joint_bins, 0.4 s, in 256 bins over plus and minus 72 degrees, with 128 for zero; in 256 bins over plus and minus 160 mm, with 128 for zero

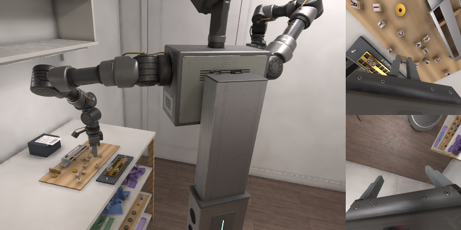R joints -18 135 23 113 -70 38 136, 419 -447 491, 0 0 -100, 0 100 0, 110. L joints 70 73 -111 112 -54 -20 41, 328 475 72, 0 0 -100, 99 12 0, 17. Torso joints 867. Base. Camera -763 423 742, 87 -29 -39, -29 -95 4

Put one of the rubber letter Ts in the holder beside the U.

128 128 128 128 128 128 128 255 132 127 121 139 128 122 64 31 127 128 128 128
